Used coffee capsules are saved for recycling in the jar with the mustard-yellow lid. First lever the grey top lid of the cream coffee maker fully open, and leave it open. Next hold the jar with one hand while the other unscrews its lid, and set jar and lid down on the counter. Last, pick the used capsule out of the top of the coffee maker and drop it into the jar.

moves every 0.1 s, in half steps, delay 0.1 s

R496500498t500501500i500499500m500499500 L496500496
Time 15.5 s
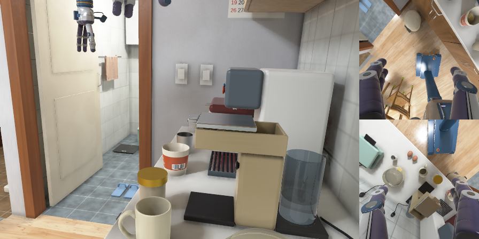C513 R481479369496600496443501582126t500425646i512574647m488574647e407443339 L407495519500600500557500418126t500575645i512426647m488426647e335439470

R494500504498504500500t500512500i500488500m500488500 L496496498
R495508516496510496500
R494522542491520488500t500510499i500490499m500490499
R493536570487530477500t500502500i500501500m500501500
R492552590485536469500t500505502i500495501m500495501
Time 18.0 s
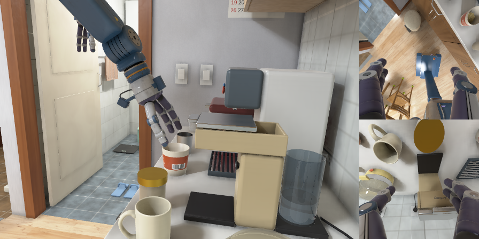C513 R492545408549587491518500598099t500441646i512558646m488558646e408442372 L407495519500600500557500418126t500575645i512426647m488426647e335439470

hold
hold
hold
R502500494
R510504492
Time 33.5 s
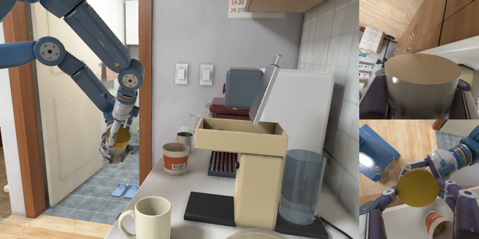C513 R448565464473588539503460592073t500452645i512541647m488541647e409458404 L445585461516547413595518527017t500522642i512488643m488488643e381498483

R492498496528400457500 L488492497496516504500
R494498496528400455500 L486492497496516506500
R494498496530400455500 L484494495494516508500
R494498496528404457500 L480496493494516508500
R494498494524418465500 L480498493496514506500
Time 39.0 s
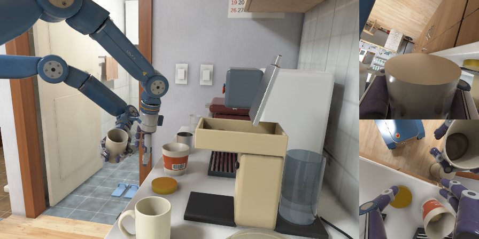C513 R467573455481596520492478597086t500448645i512552647m488550646e421466402 L442584461493541409596527505017t500522642i512487644m488488643e382512484

R437450523498600538500
R439452521498596538500m500502500
R445462522496586536500
R449470522496574534500
R459488520497552526500
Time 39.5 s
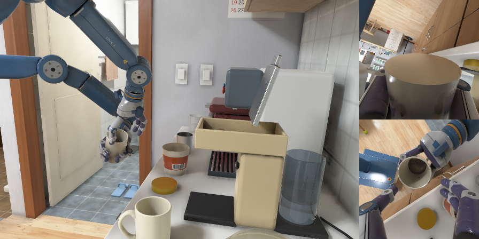C513 R452563462475590536573493568087t500447645i512552647m488552647e411457402 L442584461493541409596527505017t500522642i512487644m488488643e382512484

R469506517499532516500
R477518515502514508500
R486522509t500507500i500495500m500494500
R490516506t500513500i500489500m500488500
R490508504500500500500t500505500i500496500m500495500
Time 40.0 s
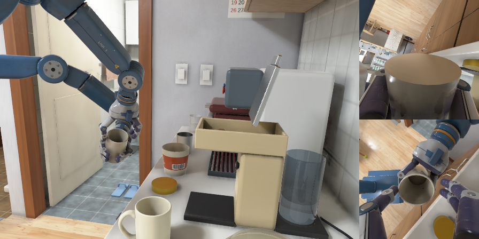C513 R448567466474588539583499556077t500453646i512548647m488547647e409459406 L442584461494541409596527505017t500522642i512487644m488488643e382511484

R492502502t500496500i500496500m500495500 Lt500479492m500506499
R494500500i500496500m500495500
hold
Ri500495500m500495500
Ri500495500m500495500
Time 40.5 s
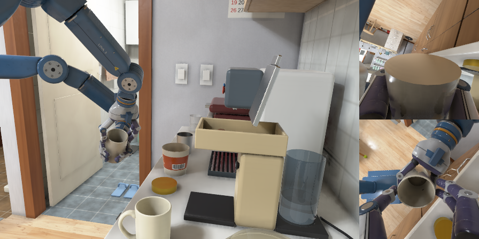C513 R448567466474588539583500556074t500449646i512541647m488539647e409460406 L442584461494541409596527505017t500521642i512487644m488487644e382512484

Ri500495500m500495500
Ri500495500m500495500
Ri500495500m500495500
Ri500495500m500501500
Ri500499500m500501500
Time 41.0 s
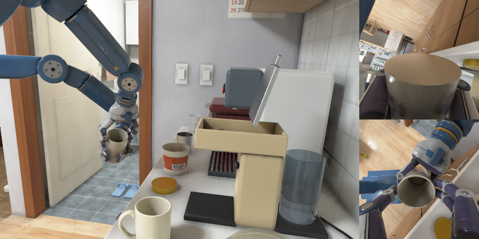C513 R448567466474588539583499556069t500449646i512535647m488536647e409460406 L443584461494541409596526505017t500521642i512487644m488487644e382511484

Rt500509500i500495499m500494499 Lm500508498
Rt500520499i500487498m500486498
Rt500529496i500480495m500479495
Rt500529495i500477494m500477494
Rt500529495i500476494m500476494
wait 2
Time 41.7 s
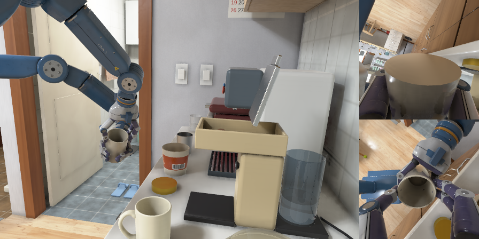C513 R448567466474588539583499556063t500454645i512534647m488535646e409460406 L443584461494541409596526505017t500521642i512487644m488487644e382511484

hold
hold
R492496498
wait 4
Lt500484494i500506498m500506498
L472504489t500495499i500502500m500502500
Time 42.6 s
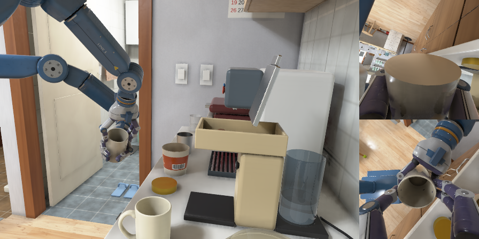C513 R448567466475588539583499556063t500454645i512535647m488535646e409460406 L443584461494542409597525506017t500521642i512487644m488487644e382511484

Lt500501500i500499500m500499500
L473504487t500503500i500497500m500497500
Lt500503500i500496500m500496500
Lt500518502i500477502m500477502
Lt500531501i500459501m500466503
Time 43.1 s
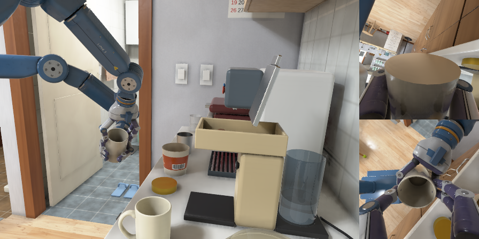C513 R448567466474588539583499556063t500454645i512534647m488535646e409460406 L443583461494542409596526506034t500530644i512479645m488478645e382511484

Lt500534500i500462500m500462500
Lt500516500i500480500m500480500
Lt500502500i500496500m500493499
Lm500501500
Lt500497501
hold
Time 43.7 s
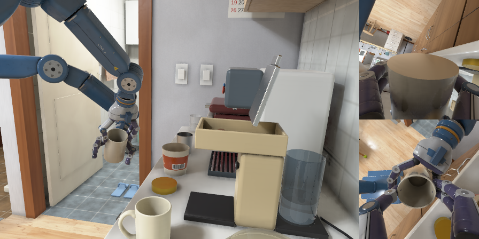C513 R447567466474588539583499556063t500454645i512534647m488535646e409460406 L442584461494541409596527505091t500555646i512446646m488447646e382511484

hold
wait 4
R494498494
R493502486
R493506472
R494508462
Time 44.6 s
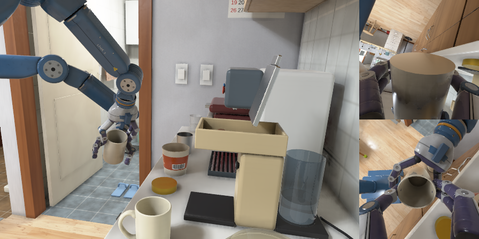C513 R447569463474588539583499556063t500454645i512534647m488535646e410459405 L442584461494541409596526505091t500555646i512446646m488447646e382511484

R492512452
R494514446
R495514444500498500500
R496514446500494498500
R506510448502480492500
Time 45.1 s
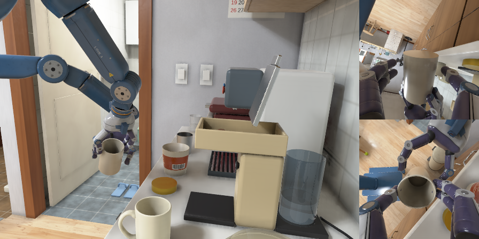C513 R447573449474588539582499558063t500454645i512534647m488534646e416457396 L442584461494541409596527505091t500555646i512446646m488447646e382511484

R516504451503462484500
R532498453503438474500
R542492456506420466500
R548490456506408462500
R552490456504402462500
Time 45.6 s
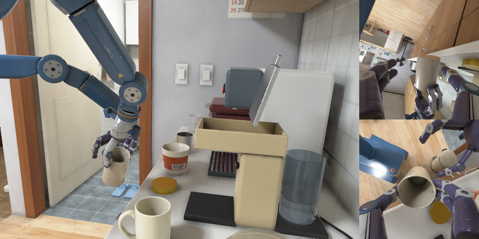C513 R457573437476593528531480593063t500454645i512534647m488534646e423457386 L443584461494541409596526505091t500555646i512446646m488447646e382511484

R554488458500400464500
R554488456498398464500
R554488456496398466500
R552488456493400468500
R548494460491408472500
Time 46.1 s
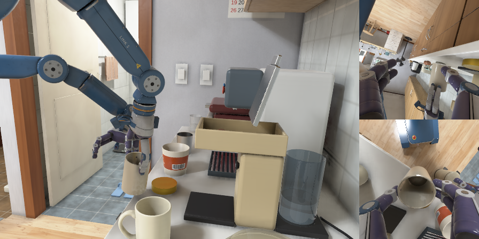C513 R472572425489599509439486578063t500454645i512534647m488534646e425457383 L443584461494541409596526505091t500555646i512446646m488447646e382511484

R542504464489420475500
R527518475491446484500
R517528483492466490500
R506530490496484494500
R500524496t500522497i500482496m500482496
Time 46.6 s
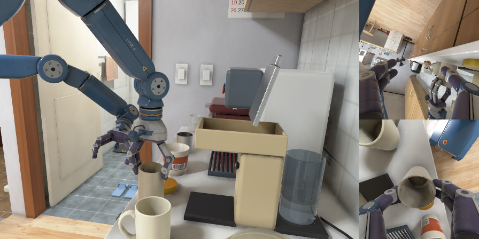C513 R480578419499600500409499542063t500454645i512534647m488534646e428461383 L443584461494541409596526505091t500555646i512446646m488447646e382511484

R496514496t500508499i500494499m500494499
R496506496t500499500i500501500m500501500
Rt500497500i500503500m500503500
R498494498t500496500i500505500m500505500
Rt500489500i500517500m500517500
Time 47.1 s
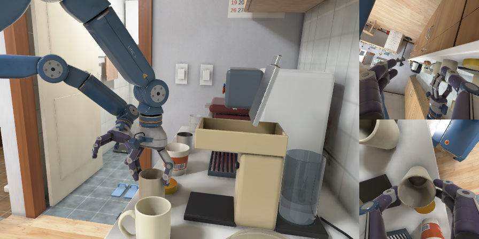C513 R480580419500600500409500542070t500451645i512537647m488538646e429462384 L442584461494541409596526505091t500555646i512446646m488447646e382511484

Rt500492500i500515500m500515500
Rt500499500i500510500m500510500
Rt500504500
hold
hold
hold
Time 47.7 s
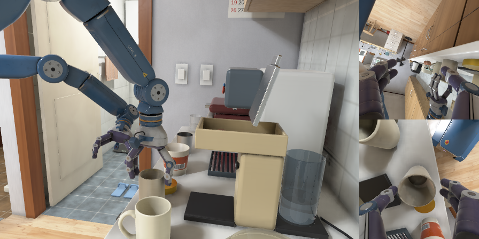C513 R480580419500600500409500542087t500447645i512551647m488551647e429462384 L442584461494541409596526505091t500555646i512446646m488447646e382511484

R498498496
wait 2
R498490496
R498478494
R500456494500504500500
R504434496500508500500
R508408498500520498500
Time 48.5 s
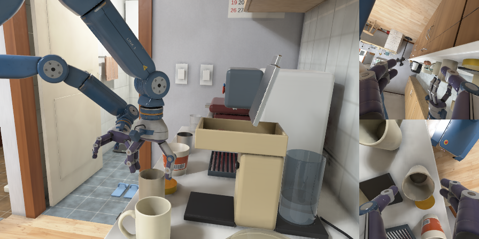C513 R481571419500600500410500545087t500447645i512551647m488551647e426458381 L442584461494541409596527505091t500555646i512446646m488447646e382511484

R510392498498534496500t500507500i500495500m500494500
R518382499498550494500t500513500i500489500m500488500
R530380497500562492500i500489500m500488500
R550390496502572492500i500489500m500488500
R570406493504578492500t500503500i500488500m500488500
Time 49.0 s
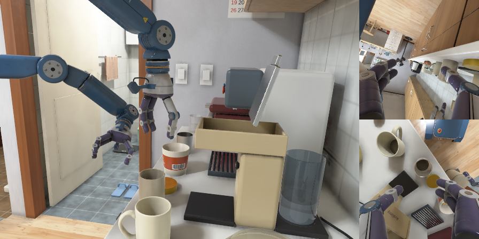C513 R489541419506600500442504582063t500459645i512540647m488539647e419449376 L442584461494541409596527505091t500555646i512446646m488447646e382511484

R593432488504582492500t500506500i500488500m500488500
R603460485504580492500t500511500i500495500m500495500
R603484483502572492500t500511500i500494500m500495500
R585508482502558494500t500506499i500493499m500494499
R553520482500542496500t500503500i500497500m500497500
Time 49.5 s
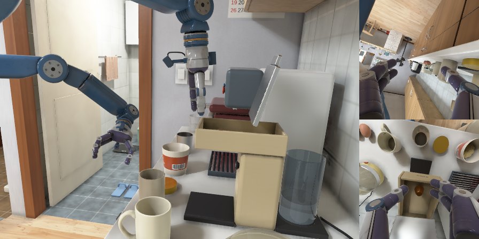C513 R516531416510599497508502600040t500471645i512528647m488528647e432463379 L443584461494542409596526506091t500555646i512446646m488447646e382511484

R525518485500524498500t500508499i500494499m500494499
R502510490500510498500t500501500i500501500m500501500
R488510491
R482512491498500502500
hold
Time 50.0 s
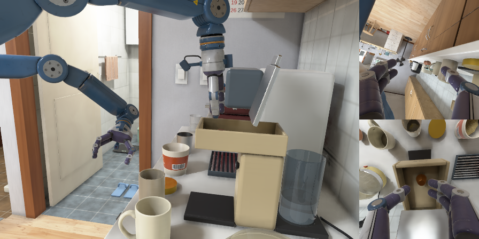C513 R521531416512599497519501598036t500473645i512527647m488526646e436469381 L442584461494542409596526505091t500555646i512446646m488447646e382511484

hold
hold
hold
R478524491i500499500
R482534491
R486548491498500504500
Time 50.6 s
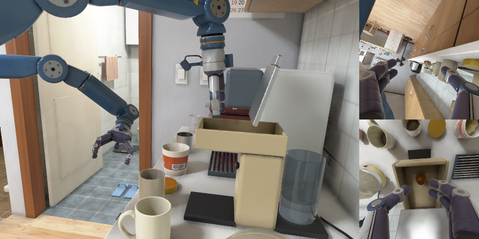C513 R522532416513599497519500598037t500472645i512527647m488527646e437470381 L442584461494541409596526505091t500555646i512446646m488447646e382511484

R488558491
R486558489498500502500
R484552489
R482548489
R480544489t500505500i500494500m500495500
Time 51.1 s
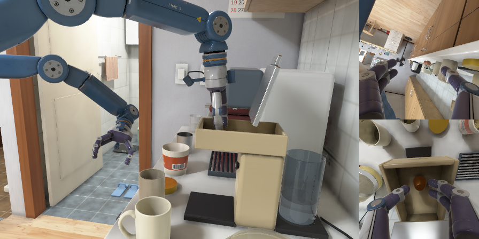C513 R524542416514599497519500598037t500472645i512526647m488527646e439474382 L443584461494541409596526505091t500555646i512446646m488447646e382511484

R481536487t500501500i500499500m500499500
R481528487t500504499i500496499m500497499
R478520489t500504500i500495500m500496500
hold
Rt500503501
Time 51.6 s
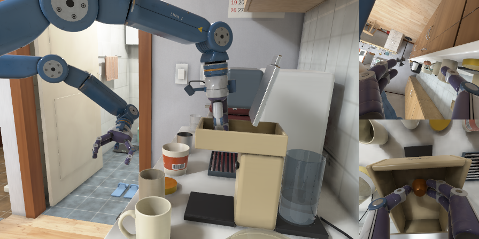C513 R525546416514599497519500598027t500477645i512521646m488522646e440475382 L443584461494541409596526505091t500555646i512446646m488447646e382511484

Rt500498500i500501500m500496500
Rt500498500i500501500m500496500
Rm500496500
Rm500496500
Rt500503499i500497499m500499499
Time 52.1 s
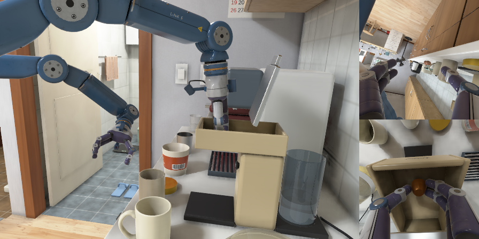C513 R525546416514599497519500598026t500476645i512521647m488518647e440475382 L442584461494541409596526505091t500555646i512446646m488447646e382511484

Rt500507498i500495498m500497498
Rt500506499i500496499m500498499
Rt500504499m500497499
Rt500504499i500497499m500496499
Rt500505499i500496499m500495499
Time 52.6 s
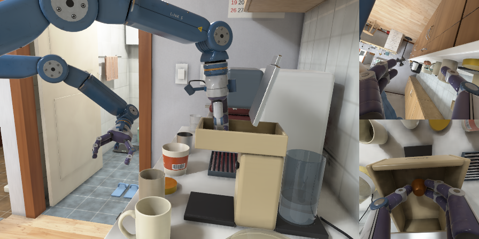C513 R525546416514599497519500598023t500478645i512519646m488518646e440475382 L442584461494541409596526505091t500555646i512446646m488447646e382511484

Rt500506498m500494498
Ri500495499
R474510489
R472500489
R470484489
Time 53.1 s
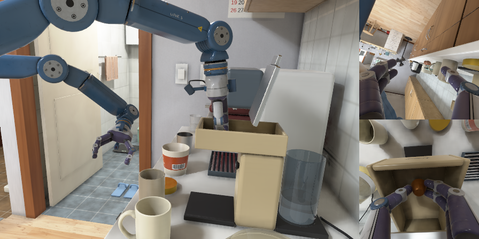C513 R525545416514599497519500598023t500478645i512518646m488517646e439475382 L443584461494541409596526505091t500555646i512446646m488447646e382511484

R468470489
R460458488
R448458490
R432464491500500502500
R412484490
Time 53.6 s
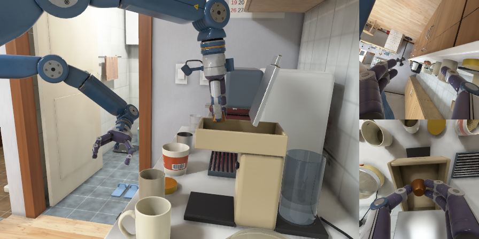C513 R521531416515599498519499598023t500478645i512518646m488517646e433463379 L443584461494541409596527505091t500555646i512446646m488447646e382511484

R396512491
R396534495t500508497i500494498m500493498
R410554500500500502500t500509497i500493498
R424574503t500510497m500492498
R434590505500500504500
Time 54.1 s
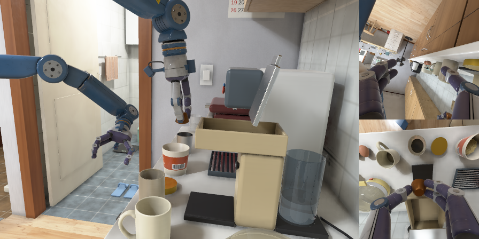C513 R495540416514599497518500598022t500478645i512518646m488517646e419449375 L442584461493541409596527505091t500555646i512446646m488447646e382511484

R446594508502500504500
R452592506
R464576504
R474554501
R482532499502500502500
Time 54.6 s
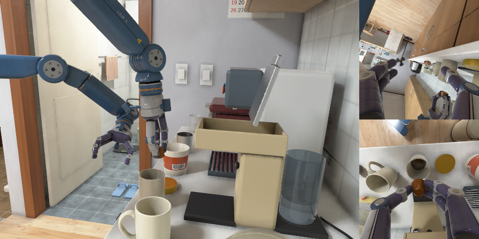C513 R483563419512599498518500598022t500479645i512518646m488517646e420453381 L442584461494541409596527505091t500555646i512446646m488447646e382511484

R490514498t500507498i500494498m500493498
Rt500506498i500495498m500494498
hold
hold
hold
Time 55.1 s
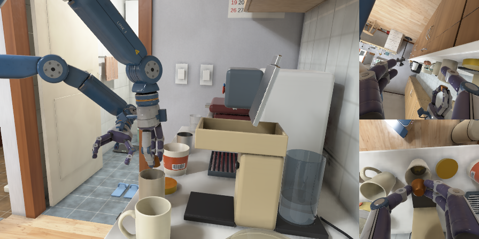C513 R482566419511599499518499598022t500478645i512518646m488517646e421453382 L442584461494541409596526505091t500555646i512446646m488447646e382511484

R496502498
R494510496
R492518496498502500500
R492520496t500505499i500497499m500496499
R492518498t500502500i500499500m500499500
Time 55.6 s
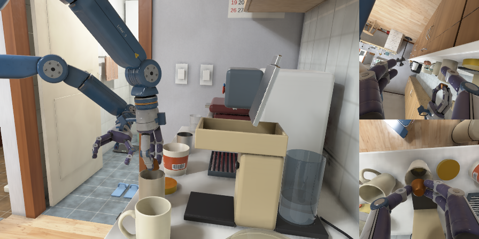C513 R481570419511599498519500598022t500478645i512518646m488517646e422455383 L442584461494541409596526505091t500555646i512446646m488447646e382511484

R494512498500500500500t500499500i500501500m500501500
R494506496t500497500i500503500m500503500
Rt500495500i500505500m500505500
Rt500491500i500511500m500512500
Rt500494500m500510500
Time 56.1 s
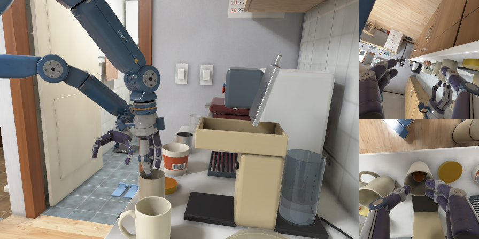C513 R480572419511599498519500598034t500472645i512523646m488523647e423456384 L442584461494541409596526505091t500555646i512446646m488447646e382511484

hold
hold
hold
R498496496t500499500i500502500m500502500
R494486496t500492500i500508500m500508500
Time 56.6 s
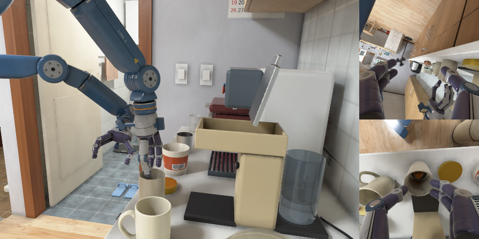C513 R480572419511599498519500598044t500469645i512530646m488530647e423456384 L442584461494541409596526505091t500555646i512446646m488447646e382511484

R490472494
R486450491
R482432489
R478422489
R478426489
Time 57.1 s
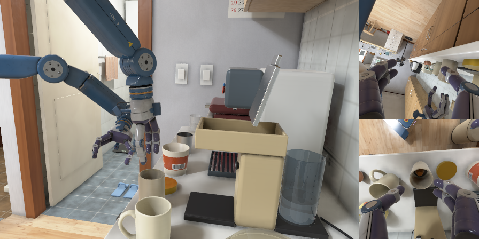C513 R477558417511599498519500598059t500461645i512537646m488537647e415448379 L442584461494541409596527505091t500555646i512446646m488447646e382511484

R484444491
R490464494
R494482496
hold
hold
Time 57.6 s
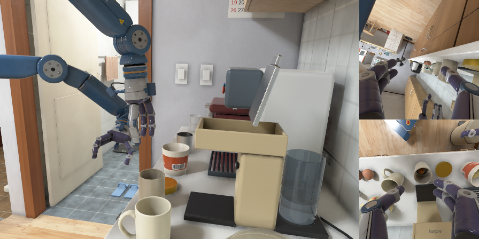C513 R475550416511599498519500598059t500461645i512537646m488537647e410444376 L442584461494541409596527505091t500555646i512446646m488447646e382511484

hold
hold
hold
hold
hold
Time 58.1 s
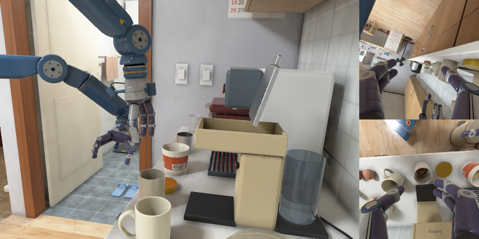C513 R475550416511599498519500598059t500461645i512537646m488537647e410444376 L442584461494541409596527505091t500555646i512446646m488447646e382511484

hold
hold
hold
hold
hold
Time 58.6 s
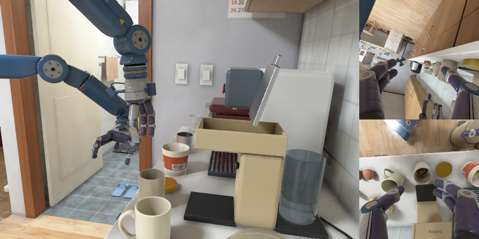C513 R475550416511599498519500598059t500461645i512537646m488537647e410444376 L442584461494541409596527505091t500555646i512446646m488447646e382511484

done
